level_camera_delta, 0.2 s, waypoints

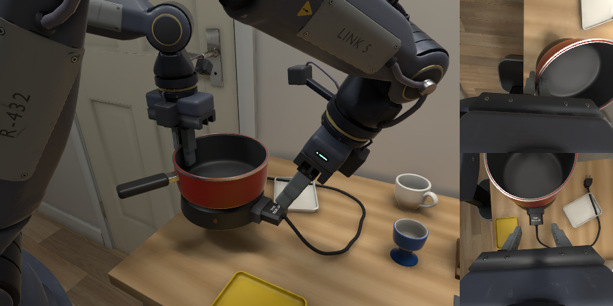R 81 280 416, -42 87 27, 53 0 85, 62. L -96 280 528, -1 100 0, 85 1 -53, 6. Camera 426, -3 46 89, 100 6 0

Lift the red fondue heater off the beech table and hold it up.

R498499500 L501498499499500498494
